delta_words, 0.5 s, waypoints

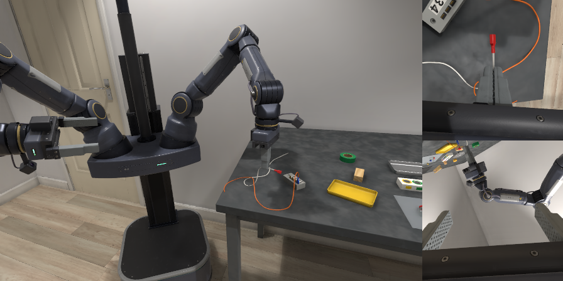R -297 177 516, 90 14 42, -38 -25 89, 110. L 149 352 632, -1 100 -6, -53 -6 -85, 0. Camera 445, -2 38 93, 100 6 0

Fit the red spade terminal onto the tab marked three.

R right 16 down 7 away 3 tipaway 3 ccw 2 close 40 L left 20 up 16 away 5 tipnear 17 cw 11 tipleft 5 close 1
